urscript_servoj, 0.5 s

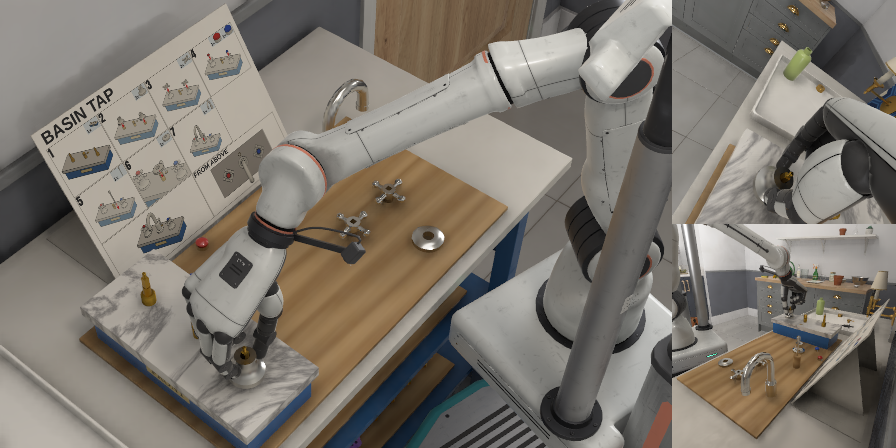R joints -62 6 112 26 44 -73, 225 530 131, -1 -1 -100, -17 99 -1, 13, tips 22 42 177, 23 89 178, 9 64 99, -14 59 88, -31 58 79. Torso joints 412. Camera -523 920 1352, 54 -39 -75, -58 -82 1
servoj([-1.0898, 0.0966, 1.9601, 0.4451, 0.7656, -1.2789])
rq_move(231)
set_thumb([0.022, 0.042, 0.177])
set_index([0.023, 0.089, 0.178])
set_middle([0.009, 0.064, 0.099])
set_ring([-0.014, 0.059, 0.088])
set_little([-0.031, 0.058, 0.079])
set_torso([0.412])

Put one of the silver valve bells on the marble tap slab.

servoj([-1.0913, 0.0956, 1.9600, 0.4396, 0.7663, -1.2730])
rq_move(239)
set_thumb([0.004, 0.047, 0.176])
set_index([0.040, 0.086, 0.178])
set_middle([0.009, 0.064, 0.098])
set_little([-0.030, 0.058, 0.079])
